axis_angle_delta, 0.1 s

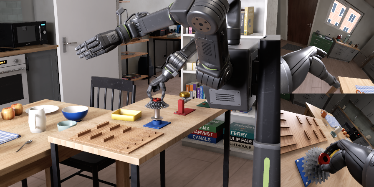R 423 -139 126, 1 1 -100, 96 29 2, 34, tips 10 16 104, 21 63 105, 6 63 105, -9 36 47, -18 35 42. L 450 407 424, 89 4 -45, 4 -100 0, 81, tips 13 10 103, 18 -89 104, 3 -89 105, -11 -90 102, -24 -88 86. Base. Camera -246 1493 567, 41 -88 -23, -91 -41 -3

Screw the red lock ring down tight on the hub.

right position: 0.0 0.0 -0.1; rotation: 0.01 -0.10 -1.00 0.6; gripper: 3.7; thumb: -0.1 -0.2 0.0; index: 0.2 0.2 0.0; middle: 0.0 0.2 0.0; ring: 0.0 0.0 0.0; little: 0.0 0.0 0.0
left position: 0.0 0.0 0.0
base: 0.0 0.0 0.0
